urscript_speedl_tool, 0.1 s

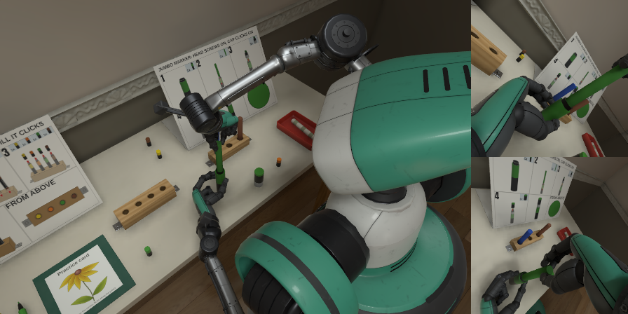R -56 644 610, 3 100 -2, 33 1 95, 10, tips 15 32 124, 24 55 126, 6 59 125, -10 43 56, -22 42 51. L -58 793 605, 56 0 83, 83 0 -56, 23, tips 14 -27 124, 22 -64 125, 5 -65 125, -11 -43 56, -22 -42 51. Base. Camera 1663, -1 75 66, 100 1 0

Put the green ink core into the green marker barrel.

speedl(in_tool([0.001, -0.009, 0.085, 0.00, 0.00, 0.00]), a=5) # right
rq_move(255) # right
set_thumb([0.000, 0.000, 0.000]) # right
set_index([0.000, 0.000, 0.000]) # right
set_middle([0.000, 0.000, 0.000]) # right
set_ring([0.000, 0.000, 0.000]) # right
set_little([0.000, 0.000, 0.000]) # right
speedl(in_tool([0.000, 0.000, 0.000, 0.00, 0.00, 0.00]), a=5) # left
rq_move(234) # left
set_thumb([0.000, 0.000, 0.000]) # left
set_index([0.000, 0.000, 0.000]) # left
set_middle([0.000, 0.000, 0.000]) # left
set_ring([0.000, 0.000, 0.000]) # left
set_little([0.000, 0.000, 0.000]) # left
set_base([0.000, 0.000, 0.00])
